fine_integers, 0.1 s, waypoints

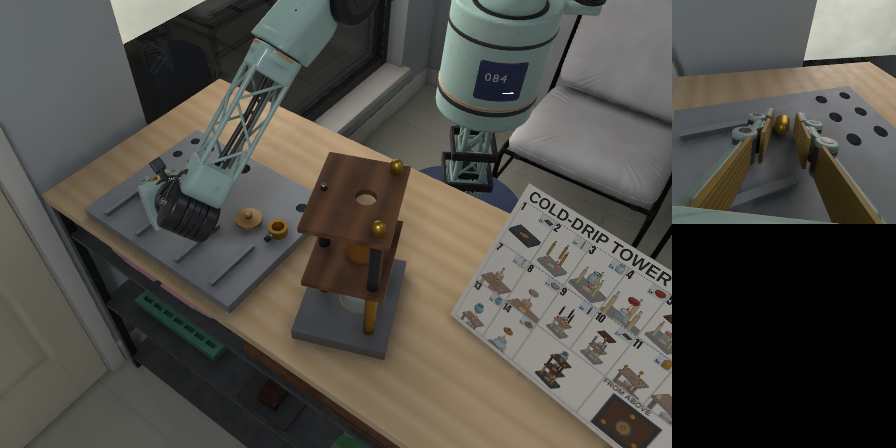R 573 -807 873, -72 -48 -50, -56 83 0, 32. Base. Camera 1479 -336 1774, -67 -5 -74, -8 100 1
57280,-80666,87339,6137,-20205,3526,3200,0,0,0

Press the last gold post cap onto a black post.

57337,-80682,87373,6156,-20273,3563,0,35,24,2
